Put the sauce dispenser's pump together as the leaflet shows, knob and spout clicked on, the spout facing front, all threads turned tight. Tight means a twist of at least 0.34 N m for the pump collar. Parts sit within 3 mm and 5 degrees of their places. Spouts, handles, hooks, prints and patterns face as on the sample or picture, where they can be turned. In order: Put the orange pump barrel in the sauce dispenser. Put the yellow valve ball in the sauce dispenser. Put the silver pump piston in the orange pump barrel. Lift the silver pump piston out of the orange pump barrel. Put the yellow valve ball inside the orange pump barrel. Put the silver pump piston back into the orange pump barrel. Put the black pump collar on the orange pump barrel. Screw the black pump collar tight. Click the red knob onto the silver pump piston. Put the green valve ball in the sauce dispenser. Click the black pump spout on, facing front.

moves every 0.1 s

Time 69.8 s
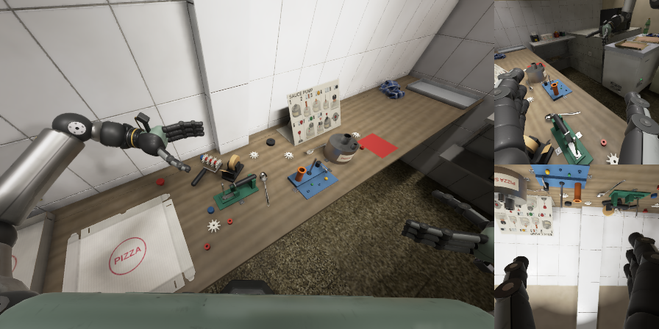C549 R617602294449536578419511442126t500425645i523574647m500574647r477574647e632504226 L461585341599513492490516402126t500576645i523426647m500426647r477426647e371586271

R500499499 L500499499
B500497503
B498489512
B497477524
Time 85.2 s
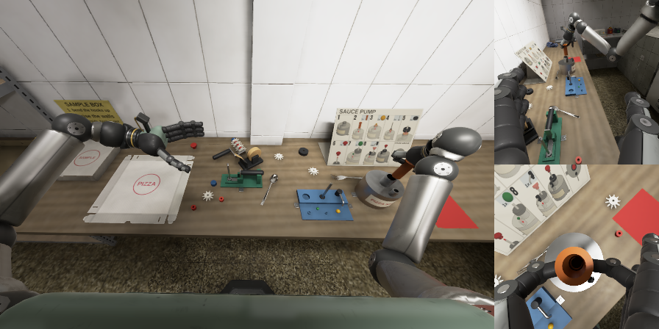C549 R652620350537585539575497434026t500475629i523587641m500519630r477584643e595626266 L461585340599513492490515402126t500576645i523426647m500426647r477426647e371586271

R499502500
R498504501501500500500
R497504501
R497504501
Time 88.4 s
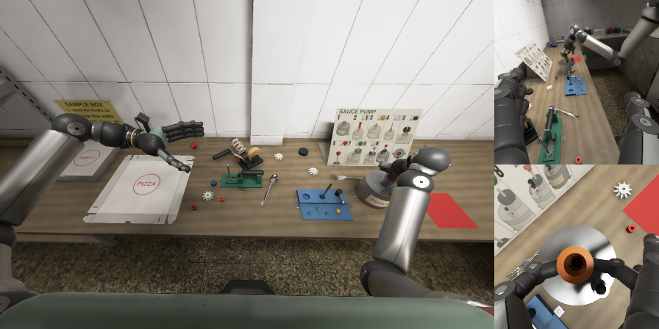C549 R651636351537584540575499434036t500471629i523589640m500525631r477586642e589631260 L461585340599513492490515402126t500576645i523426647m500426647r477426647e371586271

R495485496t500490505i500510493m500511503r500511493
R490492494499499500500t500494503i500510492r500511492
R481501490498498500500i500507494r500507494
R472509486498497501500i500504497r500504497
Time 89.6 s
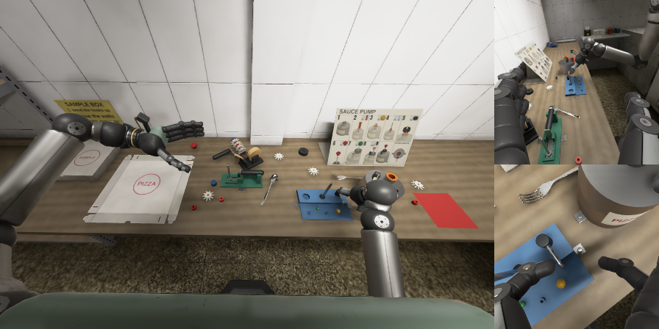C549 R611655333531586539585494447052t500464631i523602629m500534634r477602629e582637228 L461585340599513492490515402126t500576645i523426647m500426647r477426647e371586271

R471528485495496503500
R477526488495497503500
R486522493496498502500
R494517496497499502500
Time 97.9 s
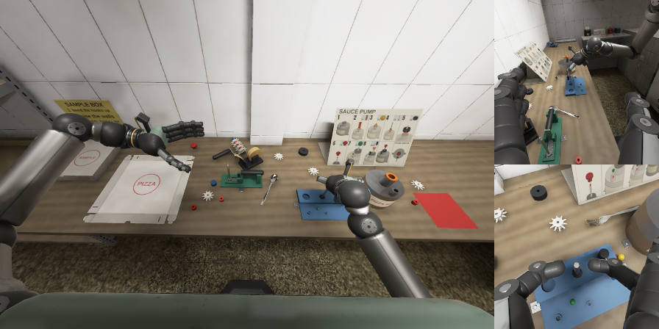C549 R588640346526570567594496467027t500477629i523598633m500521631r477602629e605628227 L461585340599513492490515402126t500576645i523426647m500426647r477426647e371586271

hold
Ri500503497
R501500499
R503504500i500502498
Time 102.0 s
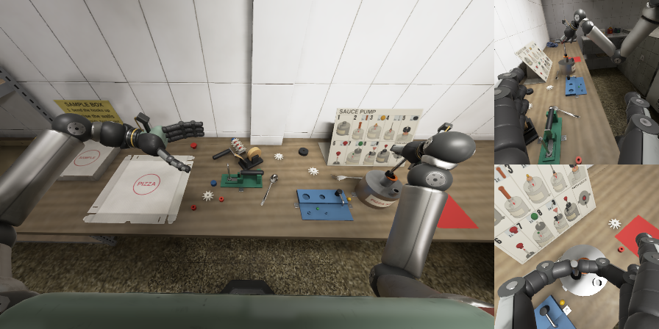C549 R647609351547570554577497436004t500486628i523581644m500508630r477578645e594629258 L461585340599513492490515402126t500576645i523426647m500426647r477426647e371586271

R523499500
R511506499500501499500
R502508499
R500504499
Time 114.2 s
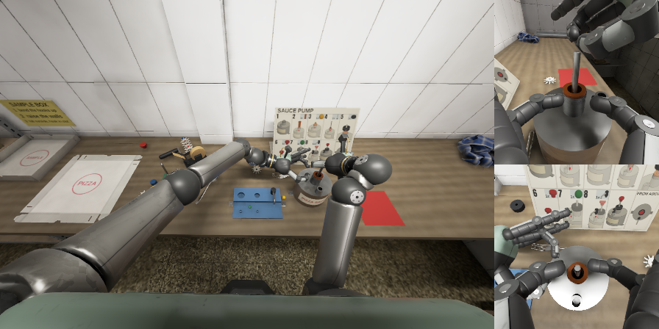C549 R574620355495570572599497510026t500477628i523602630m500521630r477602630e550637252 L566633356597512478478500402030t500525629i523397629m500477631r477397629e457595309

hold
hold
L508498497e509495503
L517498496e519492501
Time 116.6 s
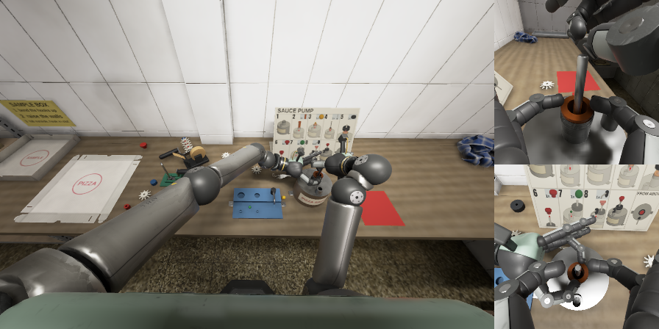C549 R574620355495570572599497510026t500477628i523602630m500521630r477602630e550637252 L578636354597511477477500403030t500525629i523397629m500477631r477397629e472591308

hold
hold
Re505500502
Re513501502
Re519501502 Lt500499499
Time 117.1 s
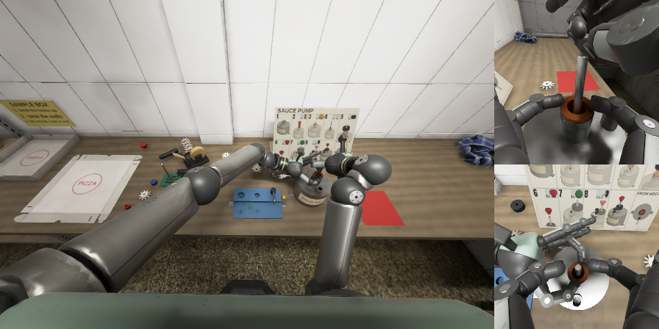C549 R574620355495569572599497510026t500477628i523602630m500521630r477602630e553638252 L578636354597511477477500403030t500525629i523397629m500477631r477397629e472591308

Re521500503
Re519500504
R501505499
R502512499
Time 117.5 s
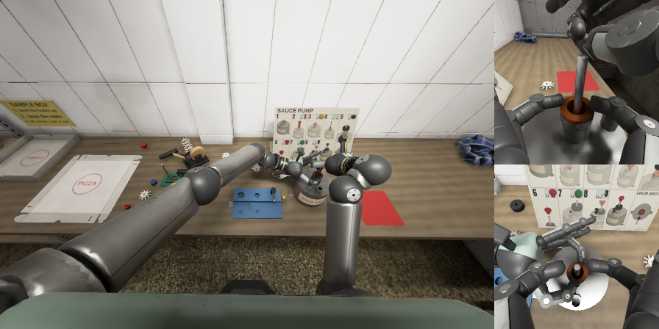C549 R574621355495569572599497510026t500477628i523602630m500521630r477602630e558638252 L578636354597511477477500403030t500525628i523397629m500477631r477397629e471591308

R500516499
R499515499
R499510499
hold
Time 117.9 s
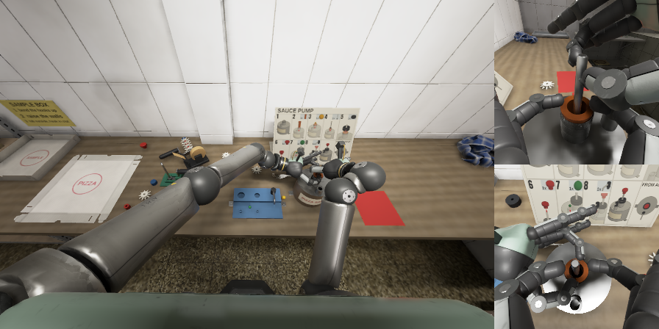C549 R575628355495569572599497510026t500477628i523602630m500521630r477602630e547637251 L578636354597511477477500403030t500525629i523397629m500477631r477397629e472591308

hold
Lt500500501
Rt500501500m500499500
Rt500505500m500495500
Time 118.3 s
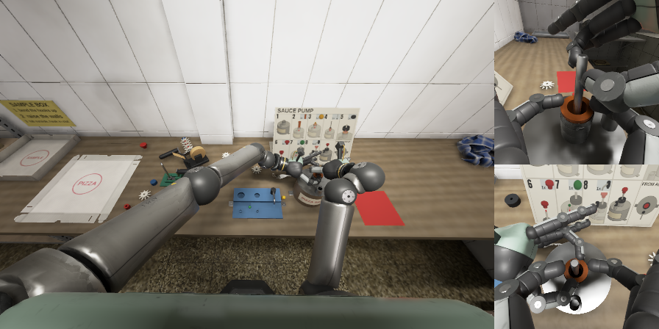C549 R575628355495569572599497510026t500477628i523602630m500521630r477602630e547637251 L578636354597511477477500403030t500525629i523397629m500477631r477397629e472591308

Lt500499500
Rm500495500
Rt500503500m500495500
Rt500503500m500495500
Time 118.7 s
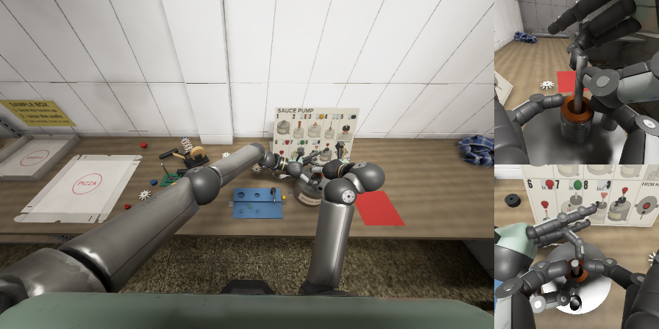C549 R575628355495569572599497510016t500482629i523602630m500515630r477602630e547637251 L578636354597511477477500403030t500525629i523397629m500477631r477397629e472591308

Rt500503500m500495500
Rt500504500m500495500
Rt500504500m500495500
Rt500501500m500499500
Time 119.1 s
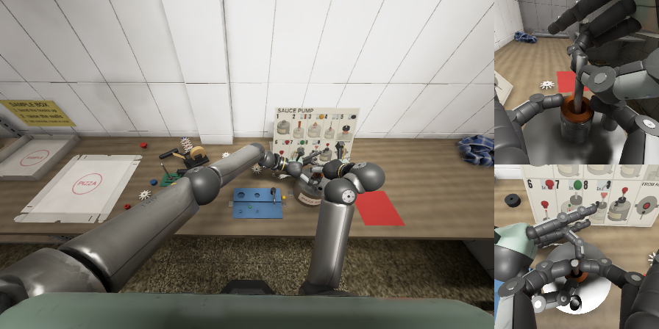C549 R575628355495569572599497510007t500485629i523602630m500510631r477602630e547637251 L578636354597511477477500403030t500525629i523397629m500477631r477397629e472591308

Rt500504497i500499501m500493495r500499501
Rt500509494i500496503m500484489r500496503
Rt500513491i500493506m500478484r500493506
Ri500494505r500494505
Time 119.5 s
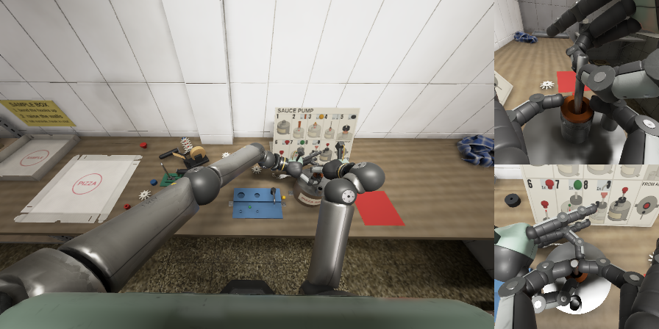C549 R575628355495569572599497510004t500486628i523598634m500508630r477598634e547637251 L578636354597511477477500403030t500525629i523397629m500477631r477397629e472591308

Rt500514491i500494505m500478485r500494505
Ri500493505r500493505 Lt500499499
hold
hold
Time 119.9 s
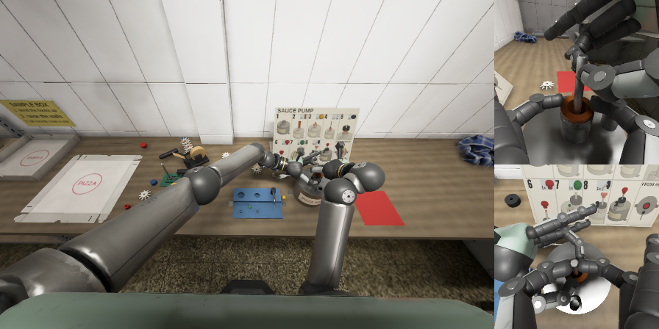C549 R575628355495569572599497510004t500486629i523591639m500508630r477591639e547637251 L578636354597511477477500403030t500525629i523397629m500477631r477397629e472591308

R499498499i500496502r500496502
R499494499i500496503r500496503 L498499498
R499488499i500495503r500495503 Lt500499500
R499484499
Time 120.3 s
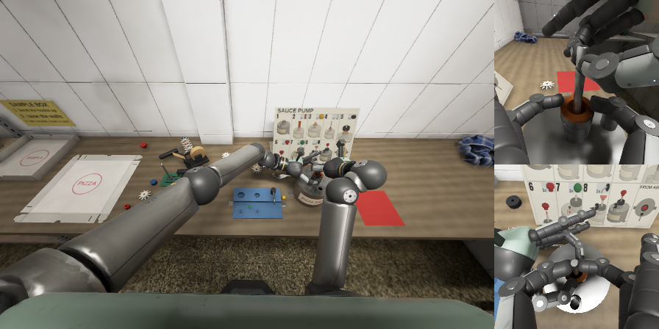C549 R575626355495569572599497510004t500486629i523586642m500508630r477586642e551638251 L578636354597511477477500403030t500525629i523397629m500477631r477397629e471591308

R500482499i500500499r500500499
R500480499i500499500r500499500
R499479499i500498501r500498501e527497510
R498480499i500495502r500495502e524496511
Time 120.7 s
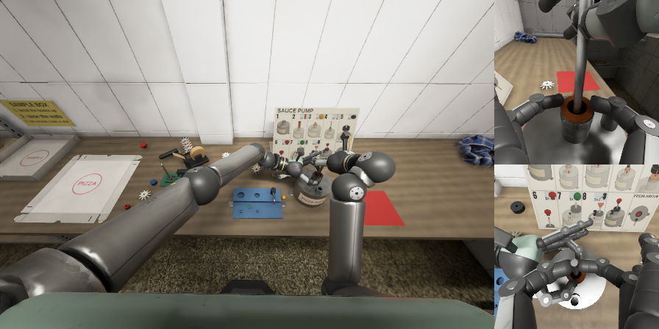C549 R575617355495570572599496510004t500486629i523583643m500508631r477583643e563638253 L578636354597511477477500403030t500525629i523397629m500477631r477397629e471591308

R499481499e520496512
R499480499e517495513
R499479499i500498501r500498501e516494514
R499480499e515493514
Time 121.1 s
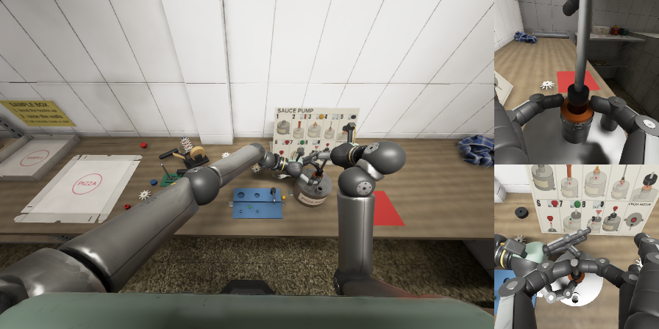C549 R575609355495570572599496510004t500486629i523579644m500508631r477579644e572636258 L578636354597511477477500403030t500525629i523397629m500477631r477397629e471591308

R499482499e512494513
R499489500e506496509
Re501499504 Lt500499501
hold
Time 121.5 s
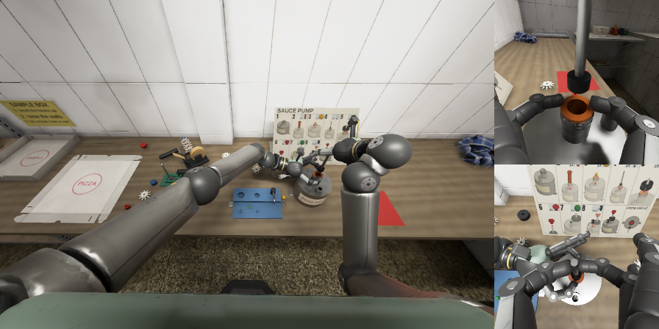C549 R575606355495570572599496510004t500486629i523578645m500508631r477578645e576634262 L578636354597511477477500403030t500525629i523397629m500477631r477397629e471591308

hold
R505499498500501500500 L499494498500499501500t500498500m500501500
R512499497 L498488497501499502500t500497499i500501500m500504499r500501500
R519498496500502500500 L491488496501499504500t500493496i500503503m500511495r500503503
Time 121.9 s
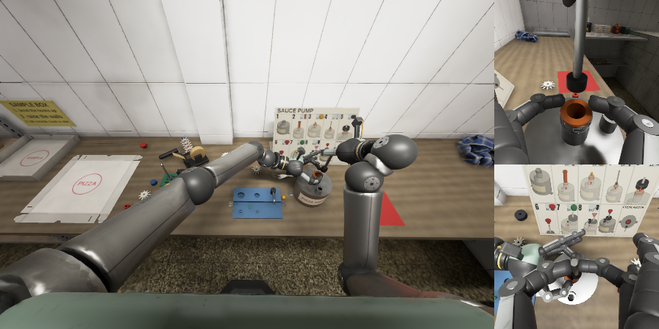C549 R578606355496570572600497509004t500486629i523578645m500508631r477578645e575634261 L578634354597513479478500402027t500523629i523398630m500478630r477398630e467592308

R525497496500504500500 L483492494502499508500t500489494i500506505m500517491r500506505
R534497495500505500500 L476498493503498512500t500501501i500499499m500498502r500499499
R541497494500506500500 L472503493503497515500
R545498493500506500500 L473508493503496516500i500496496m500490505r500496496
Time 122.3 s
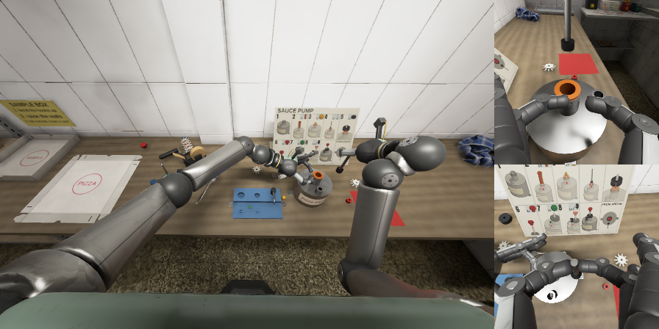C549 R595605353501570572600497501004t500486629i523578645m500508631r477578645e576633263 L567634352593533484483500401020t500520629i523402633m500482630r477402633e451598309

R548498493500506499500 L475511493503496517500t500503501
R545498494500506499500 L477512493503497518500
R540497495500506499500 L478513494504497518500
R531498495500505500500 L479514495504497517500
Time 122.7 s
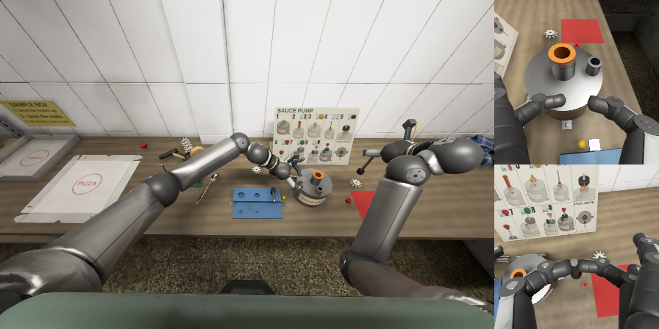C549 R612605351506570571600497494004t500486629i523578645m500508631r477578645e578631267 L559640350583555490488500401025t500522629i523403634m500479631r477403634e441598309

R523498496500504500500 L480515494503496518500
R515498497e506497504 L481515495503496518500i500496497r500496497
R509498497500501499500e505498502 L482517495503496518500
R504498498e502499501 L483520495503496518500
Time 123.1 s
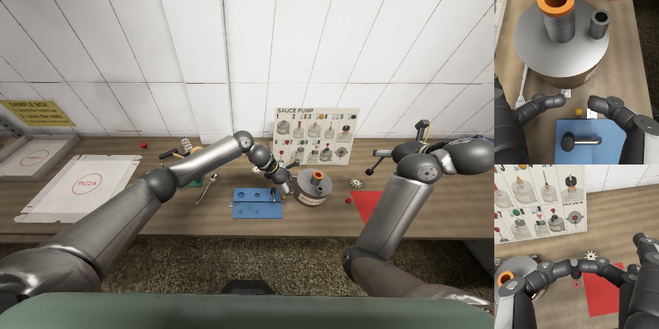C549 R621605350509570571600497491004t500486629i523578645m500508631r477578645e580630269 L549650348563578499495503400025t500522629i523401632m500479631r477401632e440595311

Re500499501 L486522495504497517500i500496496r500496496
L488525496504497516500
L491525497503497515500i500496497r500496497
L495522498502498510500i500497498r500497498
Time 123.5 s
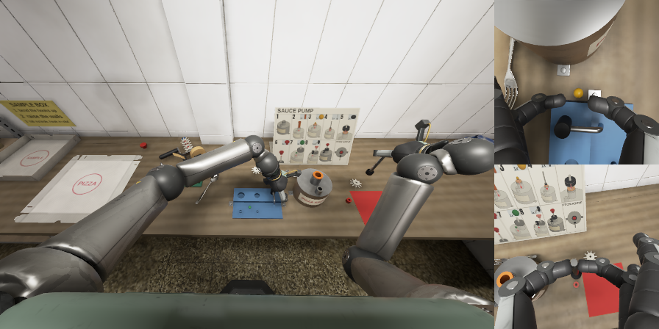C549 R621605350509570571599497491004t500486629i523578645m500508631r477578645e580630269 L545661347544590505498507400025t500523629i523399631m500479631r477399631e446593312

L498517499501499505500i500497497r500497497
L498510499
Li500498498r500498498
hold
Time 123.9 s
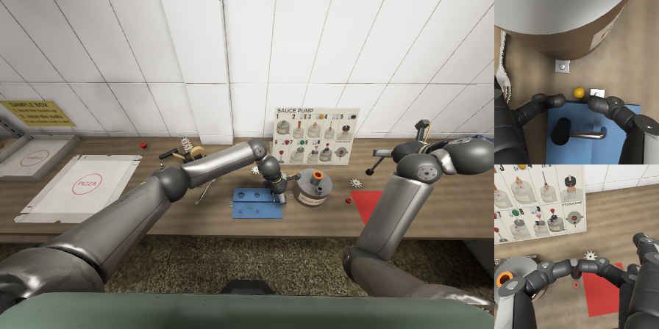C549 R621605350509570571599497491004t500486629i523578645m500508631r477578645e580630269 L545665347541591506499507400025t500523629i523400631m500479631r477400631e448594311

hold
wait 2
L500499499
hold
hold
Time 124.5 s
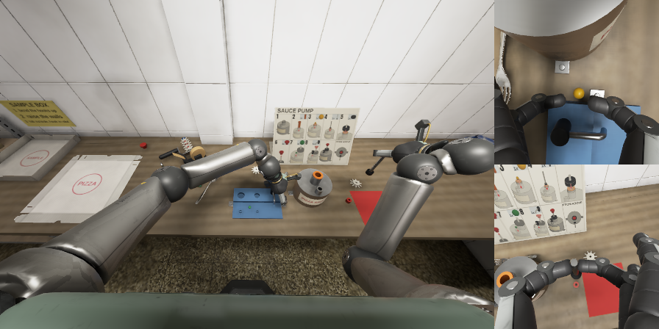C549 R621605350509570571599497491004t500486629i523578645m500508631r477578645e580630269 L545665347541591506499507400025t500523629i523399631m500479631r477399631e449594311

hold
L499500499
L500503499
L500505499
L500505499e503498501
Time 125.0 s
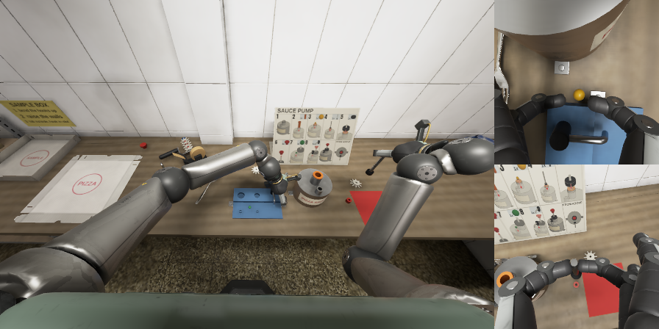C549 R621605350509570571599497491004t500486629i523578645m500508631r477578645e580630269 L545667347541591506499507400025t500523629i523399631m500479631r477399631e449595311

L499504499
L500504499
L500505499
L500504499
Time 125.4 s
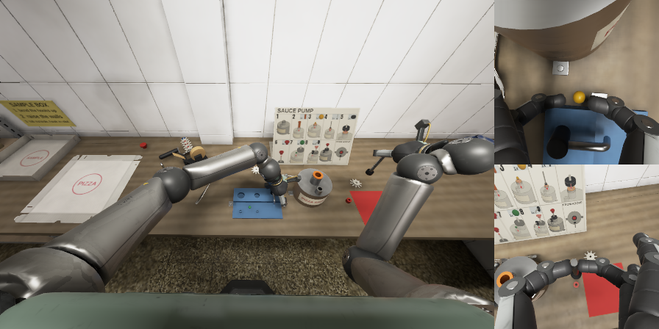C549 R621605350509570571599497491004t500486629i523578645m500508631r477578645e580630269 L546669347541591506499507400025t500523629i523399631m500479631r477399631e450595311

L499504499
L499505499
L499505499
L499504498
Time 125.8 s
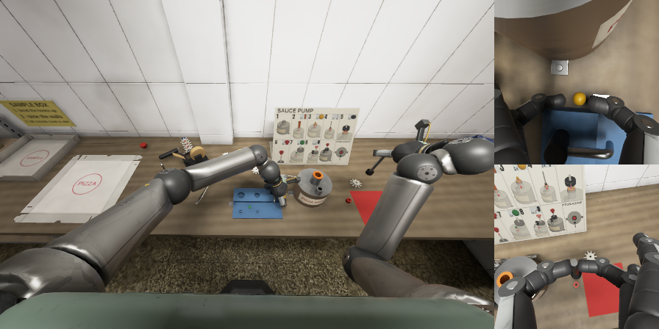C549 R621605350509570571599497491004t500486629i523578645m500508631r477578645e580630269 L546672347541591506499507400025t500523629i523399631m500479631r477399631e450595310

L499504498
L499505499
L499505499
L499504499
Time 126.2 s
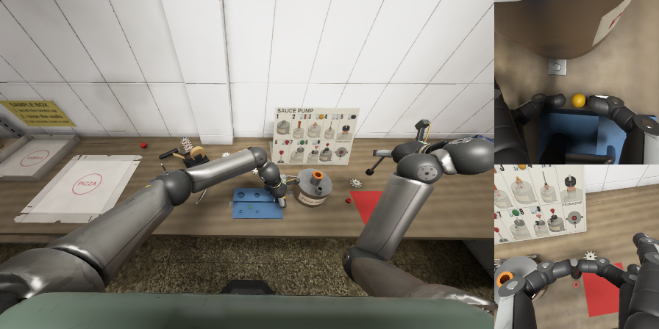C549 R621605350509570571599497491004t500486629i523578645m500508631r477578645e580630269 L546674347542591505499507400025t500522628i523399631m500479631r477399631e451596310

L499499499
hold
hold
hold
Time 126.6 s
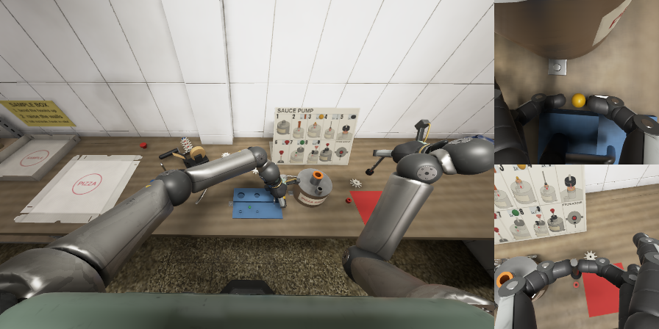C549 R621605350509570571599497491004t500486629i523578645m500508631r477578645e580630269 L546673347541591505499507400025t500522628i523399631m500479631r477399631e451596310

hold
Lt500500501
L499499499t500497501i500498498m500503500r500498498
Lt500496500m500505500
Lt500496500m500505500
Lt500496500i500498498m500505500r500498498
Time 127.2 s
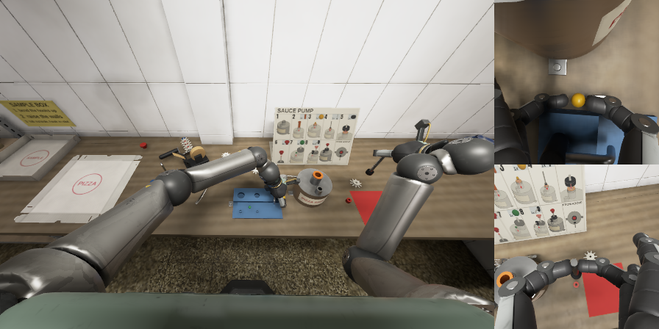C549 R621605350509570571599497491004t500486629i523578645m500508631r477578645e580630269 L546673347541591506499507400018t500519629i523399631m500483631r477399631e451596310

Lm500505500
Lt500497500m500505500
Lt500501499m500501499
Lt500499498i500500499m500503497r500500499
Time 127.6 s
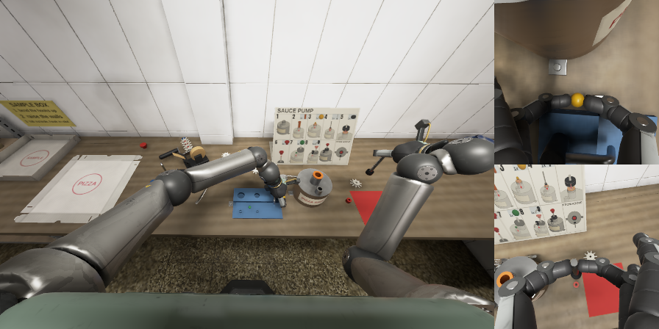C549 R621605350509570571599497491004t500486629i523578645m500508631r477578645e580630269 L546673347541591506499507400013t500517629i523400631m500486631r477400631e451596310

Li500503502r500503502
Lt500497499i500503503m500504499r500503503
Li500502501r500502501
Li500501500r500501501
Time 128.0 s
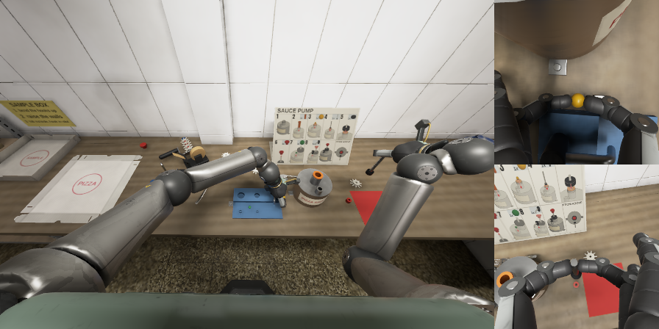C549 R621605350509570571599497491004t500486629i523578645m500508631r477578645e580630269 L546673347541591506499507400013t500517629i523405636m500487630r477405635e451596310

L501499499i500502501m500504498r500502501
L504499499t500497499i500506504r500504503
L507498499i500507504r500502501
L508499498
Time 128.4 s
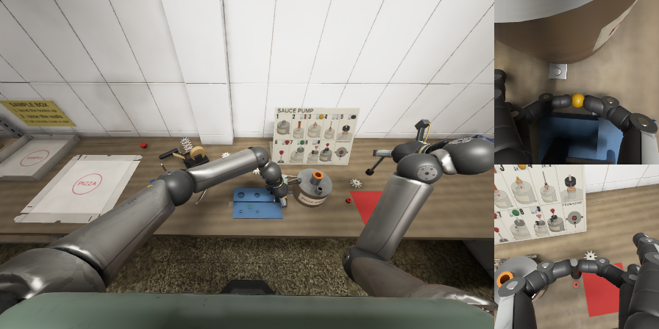C549 R621605350509570571599497491004t500486629i523578645m500508631r477578645e580630269 L548673347541591506499507400012t500517629i523411639m500487630r477408638e453596310

L507500498
hold
hold
hold
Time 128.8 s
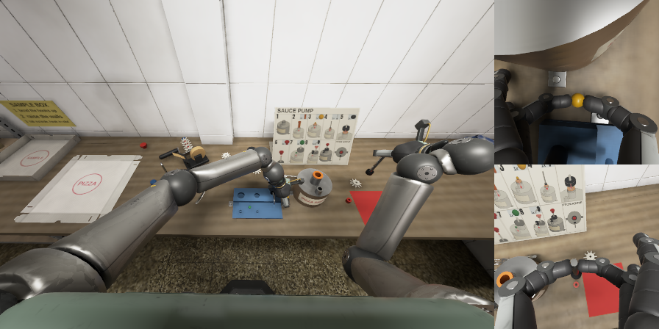C549 R621605350509570571599497491004t500486629i523578645m500508631r477578645e580630269 L550673347541591506499507400012t500517629i523414640m500487630r477409638e454596310

Lt500499499m500503499r500498499
Lt500499500m500501500r500499500
Lt500501500m500499500
L499499499r500501501
Lt500502500m500499500r500503502
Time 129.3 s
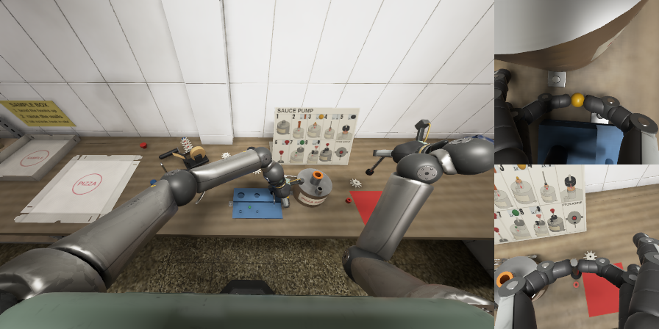C549 R621605350509570571599497491004t500486629i523578645m500508631r477578645e580630269 L550673347541591506499507400014t500517629i523414640m500486631r477407637e454596310

Lm500499500
Lt500505500m500495500r500501501
Lt500504500i500492495r500494496
Lt500502500i500488492m500496500r500490492
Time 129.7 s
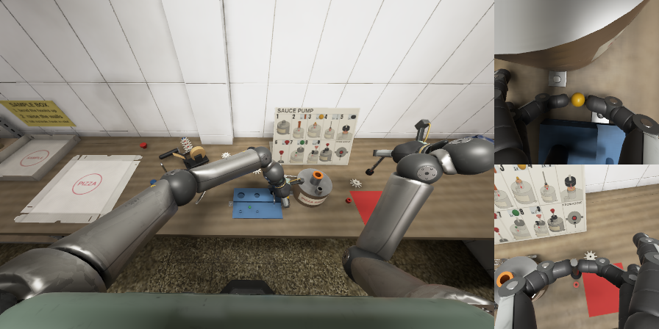C549 R621605350509570571599497491004t500486629i523578645m500508631r477578645e580630269 L550673347541591506499507400021t500521629i523412639m500482631r477408638e454596310

Li500488492r500489491
Lr500494495
Li500495496r500496496
Lr500498498
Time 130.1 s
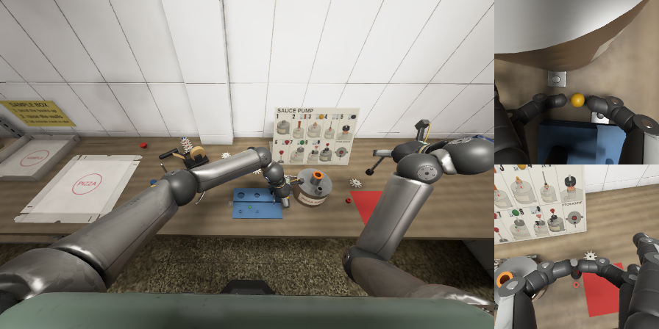C549 R621605350509570571599497491004t500486629i523578645m500508631r477578645e580630269 L550673347541591506499507400023t500522629i523400631m500480631r477400631e454596309

Li500498498
L499500499
L499502499r500499499
L499504499
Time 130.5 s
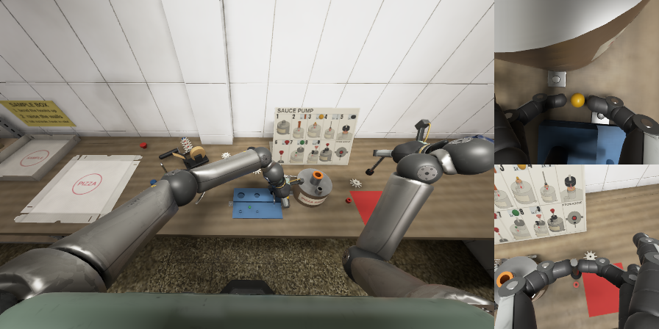C549 R621605350509570571599497491004t500486629i523578645m500508631r477578645e580630269 L550674347541591506499507400023t500522629i523398629m500480631r477398630e455596309

L499505499
L499499499
hold
Lt500501501
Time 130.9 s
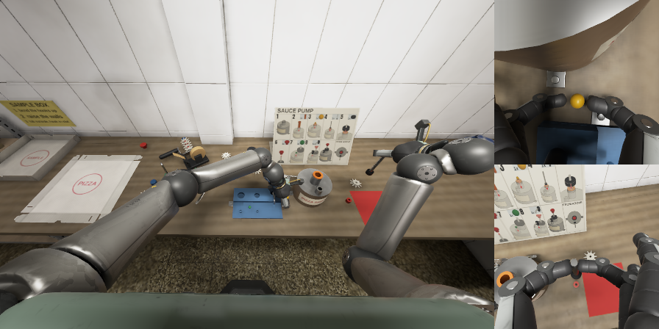C549 R621605350509570571599497491004t500486629i523578645m500508631r477578645e580630269 L550674347541591506499507400023t500521629i523398629m500480631r477397629e455596309

hold
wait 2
Lm500501499
Lt500496500m500504499
Lt500495500m500505500
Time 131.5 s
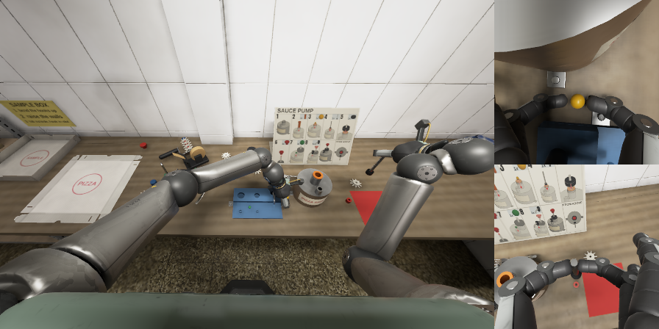C549 R621605350509570571599497491004t500486629i523578645m500508631r477578645e580630269 L550674347541591506499507400022t500521629i523398629m500482630r477397629e455596309

Lm500505500
Lt500496500m500505500
Lt500501500m500501499
Lt500500499i500502502m500504498r500503502
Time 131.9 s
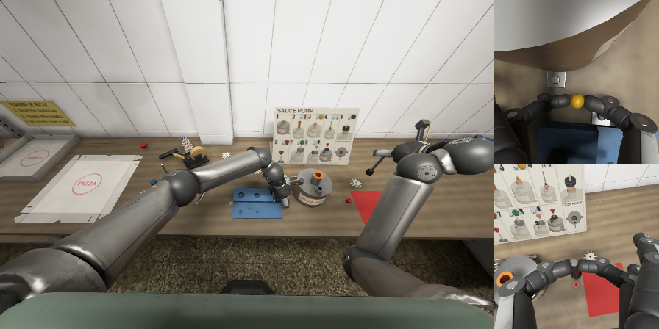C549 R621605350509570571599497491004t500486629i523578645m500508631r477578645e580630269 L550674347541591506499507400015t500517629i523398629m500485631r477397629e455596309

Lt500498498i500506505m500506497r500506505
Li500506505r500506505
Lt500496498i500506505m500506497r500506505
Li500506505r500506505
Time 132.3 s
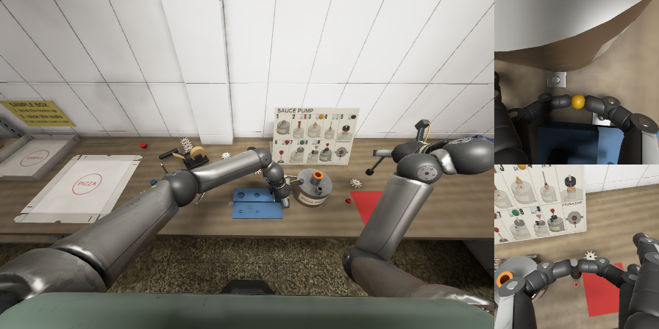C549 R621605350509570571599497491004t500486629i523578645m500508631r477578645e580630269 L550674347541591506499507400014t500518628i523404635m500487630r477402633e455596309

L499494498i500507505r500506505
L499486499i500507505r500506505
L499476500i500506504r500507505
L499468500499499499500i500506503r500507504
